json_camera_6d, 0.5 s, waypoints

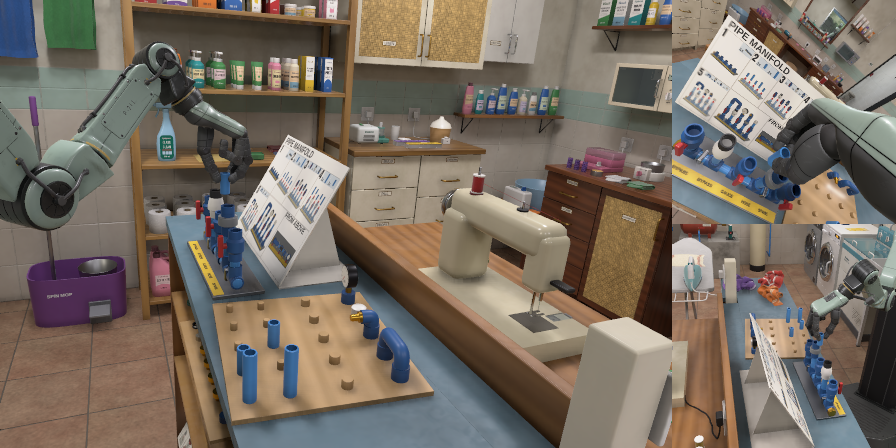R -241 -107 1124, -2 95 33, 92 -11 37, 10, tips 19 38 148, 31 66 150, 8 69 149, -13 52 67. Camera 500, 6 -95 -32
{"arm": {"position": [-0.241, -0.107, 1.124], "rotation": [-0.389, -0.307, 0.869, 0.921, -0.110, 0.374], "gripper": 0.010, "thumb": [0.019, 0.038, 0.148], "index": [0.031, 0.066, 0.150], "middle": [0.008, 0.069, 0.149], "ring": [-0.013, 0.052, 0.067]}}

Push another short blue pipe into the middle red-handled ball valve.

{"arm": {"position": [-0.255, -0.084, 1.155], "rotation": [-0.393, -0.315, 0.864, 0.919, -0.112, 0.377], "gripper": 0.000, "thumb": [0.021, 0.056, 0.143], "index": [0.029, 0.057, 0.147], "middle": [0.008, 0.060, 0.145], "ring": [-0.013, 0.052, 0.067]}}
